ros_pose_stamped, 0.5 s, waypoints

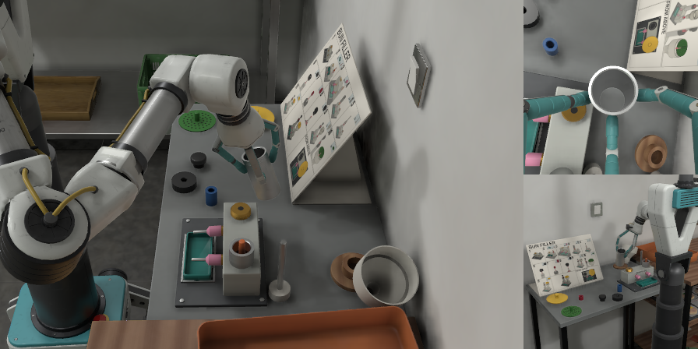R 494 -135 137, 26 31 -91, 92 -36 14, 39, tips 0 -30 198, 31 19 199, -9 7 195. Camera 397 -1047 897, 9 76 -64, 100 -9 3
pose: {position: {x: 0.4937, y: -0.1354, z: 0.1367}, orientation: {x: -0.801, y: -0.561, z: -0.201, w: 0.056}}
gripper: {position: 0.0390}
thumb: {thumb_x: 0.0000, thumb_y: -0.0302, thumb_z: 0.1981}
index: {index_x: 0.0309, index_y: 0.0187, index_z: 0.1993}
middle: {middle_x: -0.0089, middle_y: 0.0073, middle_z: 0.1948}

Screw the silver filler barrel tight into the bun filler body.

pose: {position: {x: 0.4509, y: -0.1682, z: 0.1373}, orientation: {x: -0.890, y: -0.383, z: -0.157, w: 0.192}}
gripper: {position: 0.0239}
thumb: {thumb_x: 0.0010, thumb_y: -0.0115, thumb_z: 0.1933}
index: {index_x: 0.0090, index_y: -0.0040, index_z: 0.1912}
middle: {middle_x: -0.0069, middle_y: 0.0085, middle_z: 0.1947}
